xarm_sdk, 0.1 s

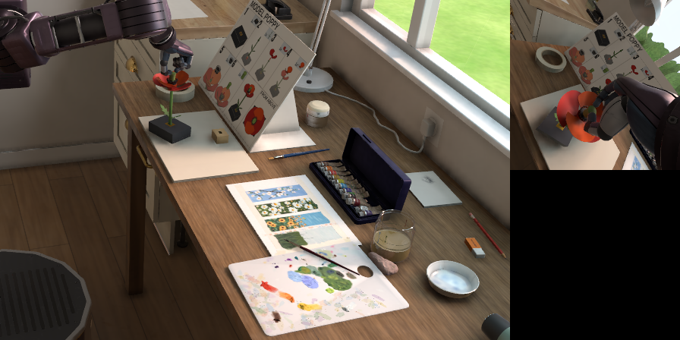R 469 -42 177, 1 1 -100, 89 45 2, 6, tips 15 25 91, 15 50 92, 6 37 56, -8 35 49, -18 34 45. Base. Camera -87 -1754 992, 37 78 -51, 92 -37 10
arm.set_servo_cartesian([469.1, -42.4, 177.2, 179.0, -0.2, 116.7])
arm.set_gripper_position(59)
arm.move_thumb(14.6, 25.2, 90.5)
arm.move_index(15.3, 50.1, 92.5)
arm.move_middle(5.7, 36.6, 55.8)
arm.move_ring(-8.0, 35.3, 49.5)
arm.move_little(-17.7, 33.9, 45.1)
base.move(0.0, 0.0, 0.0)

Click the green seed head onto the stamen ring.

arm.set_servo_cartesian([469.3, -41.8, 172.6, 178.4, -2.8, 116.7])
arm.set_gripper_position(0)
arm.move_thumb(14.7, 28.3, 89.3)
arm.move_index(15.9, 46.3, 90.5)
arm.move_middle(5.6, 36.6, 55.9)
arm.move_ring(-8.1, 35.3, 49.4)
arm.move_little(-17.4, 33.9, 45.2)
